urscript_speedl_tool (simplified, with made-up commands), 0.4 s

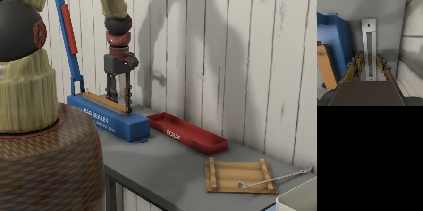R -125 554 1586, 0 100 0, 76 0 65, 44. Camera 576, 0 33 94, 100 0 0

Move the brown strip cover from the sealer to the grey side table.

speedl(in_tool([0.000, -0.002, -0.007, 0.00, 0.00, 0.00]), a=5)
rq_move(157)
